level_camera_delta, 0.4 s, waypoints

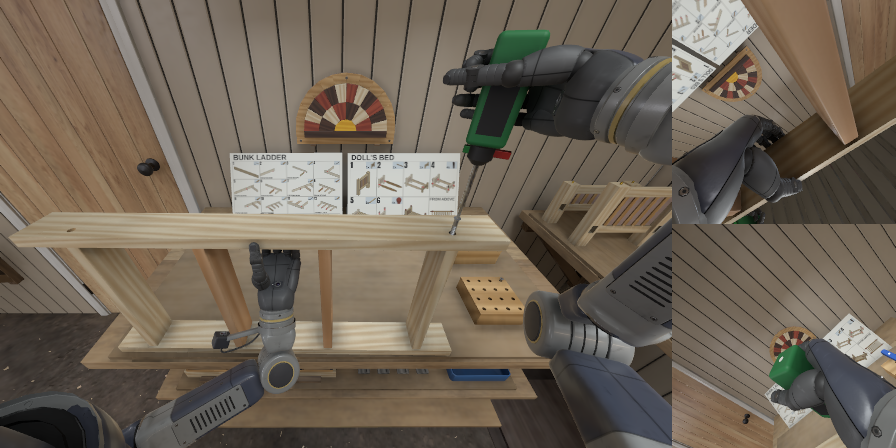R 144 25 323, -86 4 51, 51 -2 86, 1, tips 13 27 127, 23 48 113, 4 38 106, -12 48 117, -34 84 110. L -125 254 318, -2 -100 1, 2 -1 -100, 63, tips 15 -9 124, 20 -87 125, 4 -87 126, -13 -86 122, -27 -80 109. Base. Head 12 36. Camera 1409, 0 59 81, 100 0 0

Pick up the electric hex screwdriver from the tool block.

R500502500500500500499t498523495i496489493m497485482r501492496l501501500 L500498500500500500485t505438474i500538491m500521497r501509500l500500500 B500500500
